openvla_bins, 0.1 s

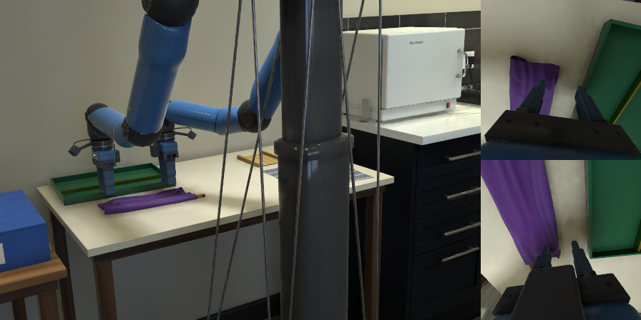R -226 60 1811, 7 98 20, -45 -15 88, 42. L -404 87 1739, 6 98 20, -46 -15 88, 58. Base. Camera 568, -4 -96 -26

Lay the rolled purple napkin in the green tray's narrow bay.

137 126 121 131 129 130 115 131 127 117 131 128 129 235 128 128 128
